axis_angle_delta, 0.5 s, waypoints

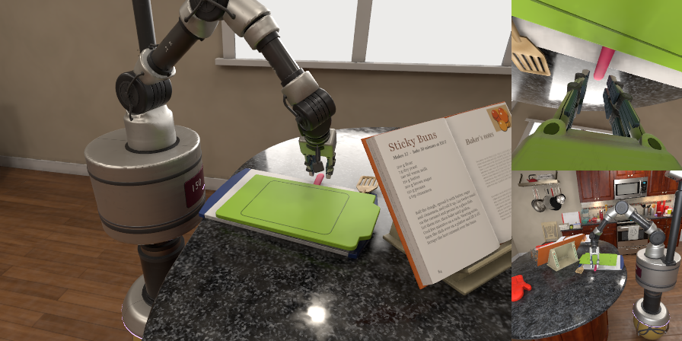R 537 21 52, 7 56 -82, -99 13 0, 35. Camera 576 -896 503, -22 86 -45, 97 24 -1

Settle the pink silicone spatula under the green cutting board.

position: 0.0 0.0 -1.6; rotation: 0.06 0.91 -0.42 0.1; gripper: 3.2
